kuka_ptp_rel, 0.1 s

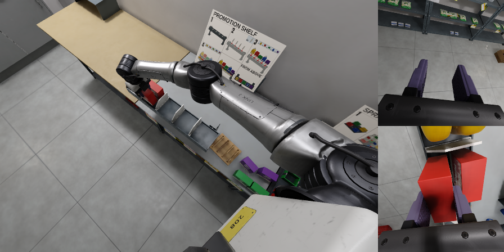R joints 71 9 -86 38 -108 77 -159, 685 -150 1150, 2 -10 -99, 18 -98 10, 39. L joints 52 118 -105 118 9 -68 -34, 129 758 1283, 5 89 -46, 99 1 13, 44. Torso joints 675. Base. Head -40 69. Camera 203 -36 1798, 28 -23 -93, -65 -76 0

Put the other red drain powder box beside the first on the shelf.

R: PTP_REL {A1 -0.14, A2 0.00, A3 -0.06, A4 -0.07, A5 -0.01, A6 -0.16, A7 -0.03}
R: GRIP(29.9)
